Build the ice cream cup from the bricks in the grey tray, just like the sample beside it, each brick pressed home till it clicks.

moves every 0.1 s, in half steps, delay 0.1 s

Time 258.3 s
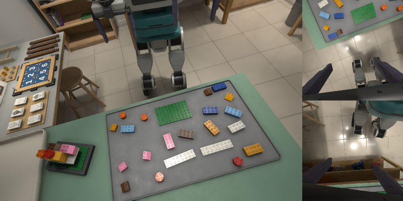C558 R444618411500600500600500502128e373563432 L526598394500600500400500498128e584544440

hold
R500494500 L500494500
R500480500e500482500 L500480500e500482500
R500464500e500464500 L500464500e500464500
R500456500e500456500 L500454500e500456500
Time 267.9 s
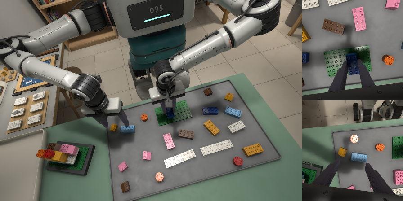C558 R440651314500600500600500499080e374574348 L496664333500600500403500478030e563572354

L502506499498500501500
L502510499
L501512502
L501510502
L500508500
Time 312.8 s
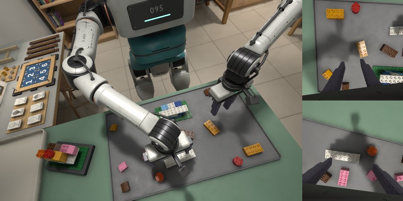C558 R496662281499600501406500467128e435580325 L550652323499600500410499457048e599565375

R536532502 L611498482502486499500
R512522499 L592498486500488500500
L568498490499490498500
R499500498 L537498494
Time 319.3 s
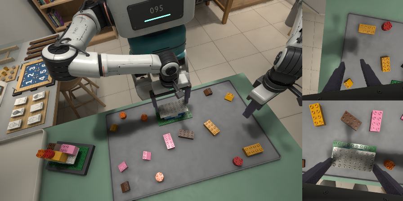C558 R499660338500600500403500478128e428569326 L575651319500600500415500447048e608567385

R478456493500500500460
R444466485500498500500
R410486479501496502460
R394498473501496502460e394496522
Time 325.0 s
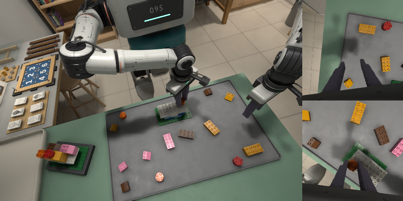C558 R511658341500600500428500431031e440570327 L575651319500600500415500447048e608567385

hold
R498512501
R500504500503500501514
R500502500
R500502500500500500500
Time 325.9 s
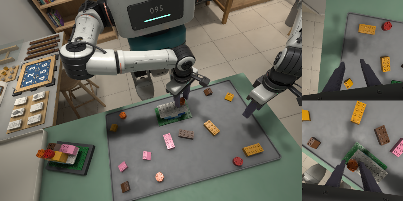C558 R511658341500600501428500431045e440570327 L575651319500600500415500447048e608567385

R497472499
R491450494500504500500
R465452470500516500500
R435468447500530500500 L494502499
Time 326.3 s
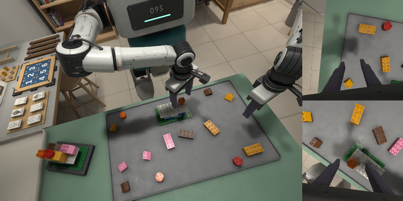C558 R510653340500600501427500432080e438567327 L575651319500600500415500447048e608567385

R417486435500538500500 L468508493
R411496433501540502500 L438516487
R411502433501540502500e417496510 L412526480e454500447
R412506431500542500500 L395530477
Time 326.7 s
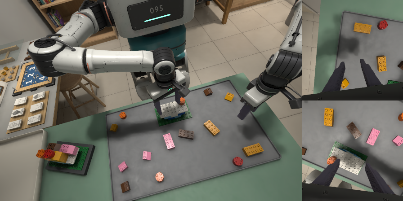C558 R494648327500600501412500453080e420565327 L569653318500600500415500447048e605568381

R412506431498542501500 L391530478
R411506430498540501500 L396530479
R411506430498540501500 L427532485
R412506431498540501500 L457530490
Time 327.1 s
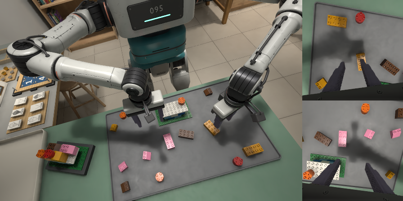C558 R474649312501600501402501483080e403566331 L546659313501600500415501447048e592570368

R416506434499540503500 L482520495e486504490
R418506437501538502500
R432504447500532500500 L500500500
R450504462498522501500
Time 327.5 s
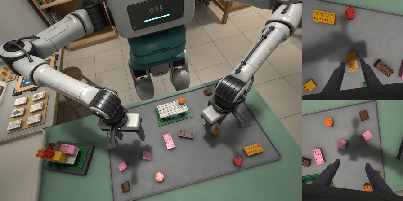C558 R456651297500600501401500513080e393569335 L540664311500600500415500447048e587572364

R474502479498512501500
Re501490502
hold
hold
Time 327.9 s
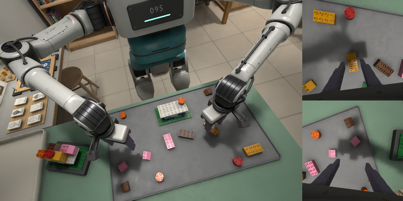C558 R449651292500600501403500524080e390569336 L540664311500600500415500447048e588572364

L499514503
L499528503
L499534503
L500530500
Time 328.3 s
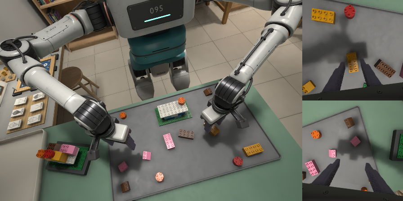C558 R449651292500600500403500524080e390568336 L540667312500600500415500447048e588573364

L500518500
hold
hold
hold
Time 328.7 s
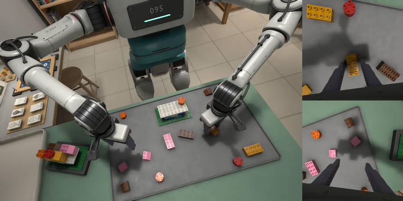C558 R449651292500600500403500524080e390568336 L540671312500600500415500447048e587576363

L500500500500498500460
L500500500500498500460
L500500500500500500460
hold
L500500500500500500469
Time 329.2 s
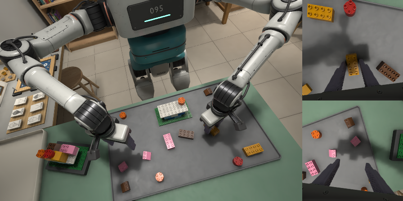C558 R449651292500600500403500524080e390568336 L540671312500600500415500447031e587576364

hold
L497484502500504500500
L492456506500512500500
L477438513500528500500e498462504
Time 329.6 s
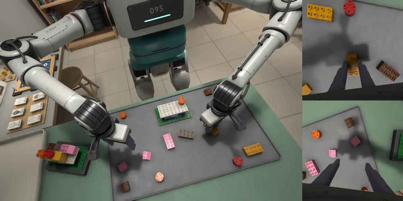C558 R449651292500600500403500524080e390568336 L540670312500600500415500448030e587575364

L461440524500550500500
L453446530502564499500
L449450532502568499500
L448454530501566502500
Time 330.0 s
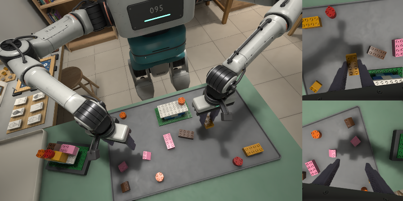C558 R449651292500600500403500524080e390568336 L532657317500600500402500479030e586568364

L449462532501566502500e482480495
L449472532500568500500
L448482533500568500500
L449490532500568500500
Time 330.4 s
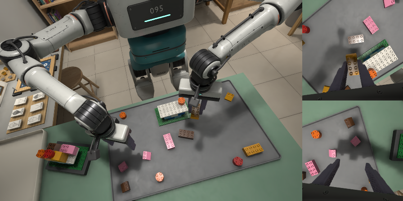C558 R449651292500600500403500524080e390568336 L521648323500600500405500530030e583564363

L449494532502566499500
L448498533501566502500e468498485
L449500532501568502500
L451504531500566500500
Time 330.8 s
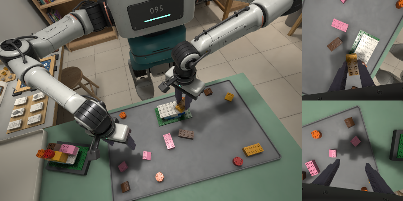C558 R449651292500600500403500524080e390568336 L510647331500600500432500573030e577564360

L453510530500560500500
L462514523500548500500
L476520514501532502500
L488518508499518503500
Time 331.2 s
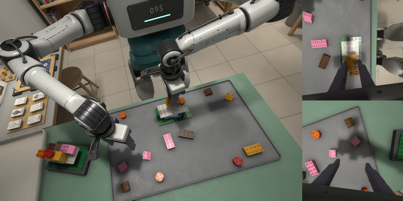C558 R449651292500600500403500524080e390568336 L500648337500600500470500595030e570566357

L497510502
L498502501500500500500
hold
hold
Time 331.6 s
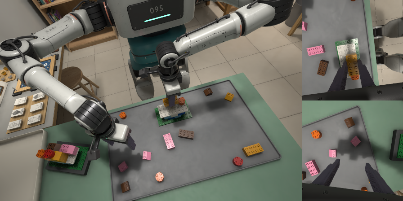C558 R449651292500600500403500524080e390568336 L498651338499600500478500598030e570568356

L502512499
L503522501
L503522501e496506498
L503518501e497500499
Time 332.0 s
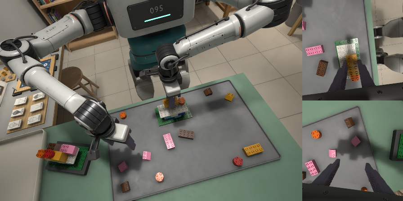C558 R449651292500600500403500524080e390568336 L498653338500600500478500597030e570569356

L503512501e497500499
L503510501e500502500
L500508500e499506498
L500508500
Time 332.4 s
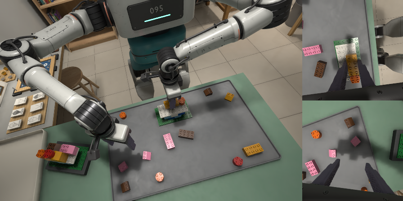C558 R449651292500600500403500524080e390568336 L499656338500600500478500597030e569569356

L500512500
L500520500
L500528500
L501536502
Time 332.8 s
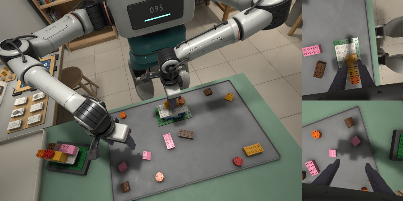C558 R449651292500600500403500524080e390568336 L499657338500600500477500597030e569570356

hold
hold
hold
L500518500
L500506500502500499514
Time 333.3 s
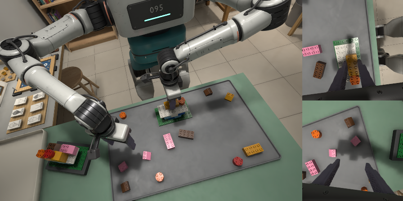C558 R449651292500600500403500524080e390568336 L499658338500600500477500597030e569571356

L500504500
L500502500
hold
L500502500500500500500
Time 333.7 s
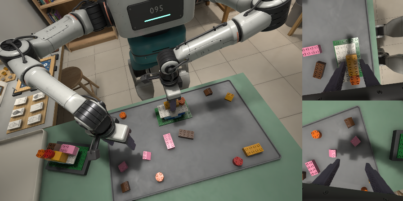C558 R449651292500600500403500524080e390568336 L499658338500600500477500597044e569571356

hold
L500496500500500500503
L503472501
R506502501 L511448502
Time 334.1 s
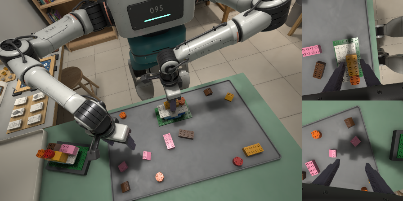C558 R449651292500600500403500524080e390568336 L499657338500600500477500597047e569571356

R532506507 L545452516
R565510514 L580468525e577472539
R596514520 L602486530
R613516524 L607498533
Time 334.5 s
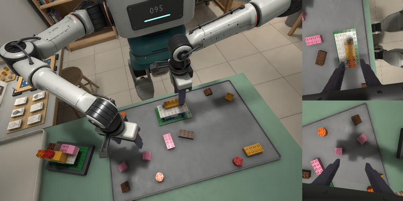C558 R458653294500600500403500524080e395568334 L511648342500600500477500597047e579565361

R619518526 L608504535
R621518524 L608506535
R622518526 L606508535e583506584
R620518527 L606508535e574506590
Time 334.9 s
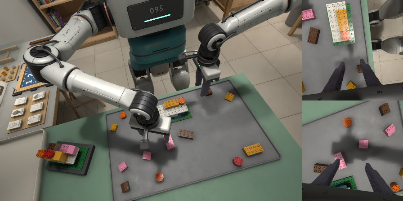C558 R485656299500600500403500524080e414570327 L535649349499600500478500597047e601567376

R615518526 L605506533
R607518522 L599506532
R578522515 L583506526
R546526510 L561504519
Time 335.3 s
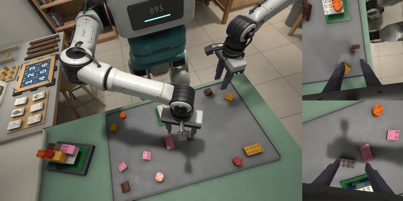C558 R509661305500600501403499524080e437574326 L557651357499600500477500597047e616570398

R517518503 L533502509
R504508499
hold
hold
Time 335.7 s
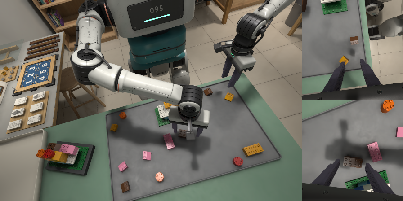C558 R513664306500600500403500524080e443577327 L563651359500600500478500597047e619572407

R498514501
R498526501500498500500
R498532501
R500530500
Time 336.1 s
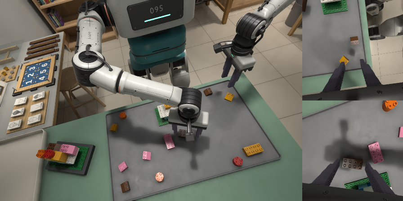C558 R512667306500600500403500523080e443578327 L563651358500600500477500597047e619572406

R500520500
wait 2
R500500500500500500460
R500500500500500500460
R500500500500500500460
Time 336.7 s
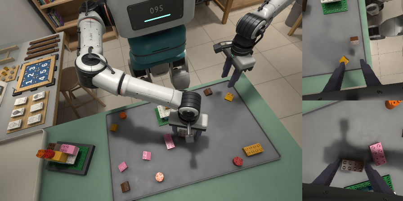C558 R512671306500600500403500523080e444581327 L563651358500600500477500597047e619572406

hold
R500500500500500500460
R500500500500500500490
R500494500500500500490
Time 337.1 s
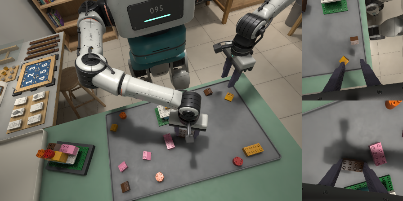C558 R512671306500600500403500523063e444581327 L563651358500600500477500597047e619572406

R499474503500498500490
R498450508500496500500
R497430524500486500500
R494422545500476500500
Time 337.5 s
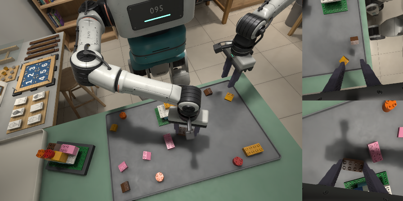C558 R512663307500600500402500520063e442577327 L563651358500600500477500597047e619572406

R491424564501468502500
R489436576503462501500e477452506
R488464578503460501500
R489492573501462502500
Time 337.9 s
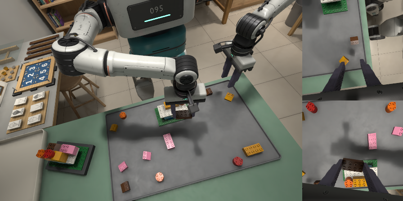C558 R510648322501600500400501494063e437567327 L563651359500600500477500597047e619572406

R492512549501474502500
R498520526502486499500
R500516510502494499500
R499506503
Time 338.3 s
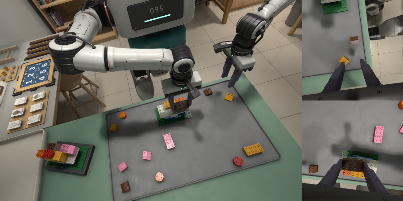C558 R509651331500600500403500477063e435566327 L563651358500600500477500597047e619572406

hold
hold
R500510500
R501522502501500502500
R499524503
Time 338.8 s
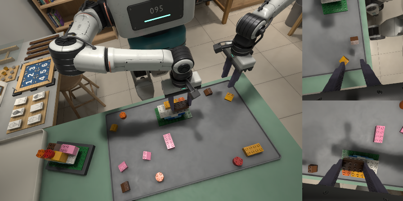C558 R509652331500600500403500477063e436566327 L563651358500600500477500597047e619572406

R499518503
R499512503
R498510501
R500508500
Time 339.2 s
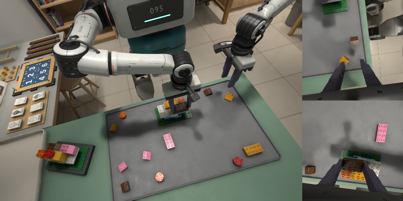C558 R509656332499600501403500477063e437569327 L563651358500600500477500597047e619572406

R500508500
R500514500
R500518500
R498526501
